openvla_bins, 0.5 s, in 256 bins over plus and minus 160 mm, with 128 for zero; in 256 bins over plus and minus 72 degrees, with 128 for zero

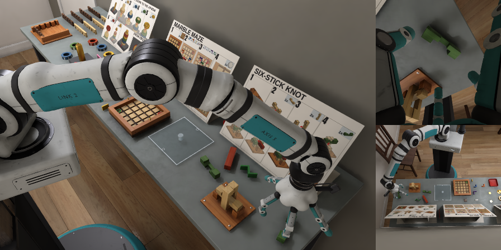R 286 251 860, 0 72 69, -80 41 -43, 117, tips 0 -67 147, 109 -35 132, 39 54 147, -39 54 146, -111 -36 131. Base. Camera 862, 0 -72 -69

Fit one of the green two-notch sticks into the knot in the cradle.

127 137 137 128 128 128 190 128 128 128 128 128 128 128 128 128 128 128 128 128 128 128 128 128 128
